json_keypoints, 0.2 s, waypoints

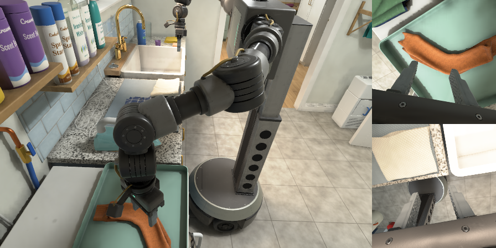R 406 -333 228, 0 17 -99, 5 -98 -17, 50. L 404 729 132, 0 0 -100, 78 -63 0, 56. Base. Camera 300 1041 681, 2 -80 -61, -100 -6 5
{"right": {"points": [406.4, -354.0, 346.0, 404.3, -298.8, 233.8, 407.5, -368.1, 221.8]}, "left": {"points": [403.8, 728.4, 251.6, 433.6, 704.6, 131.6, 374.2, 752.8, 131.6]}, "base": [0.0, 0.0, 0.000]}

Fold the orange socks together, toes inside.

{"right": {"points": [407.0, -354.3, 345.7, 404.8, -299.1, 233.5, 408.1, -368.3, 221.4]}, "left": {"points": [401.2, 720.9, 221.4, 431.1, 697.2, 101.4, 371.6, 745.2, 101.4]}}
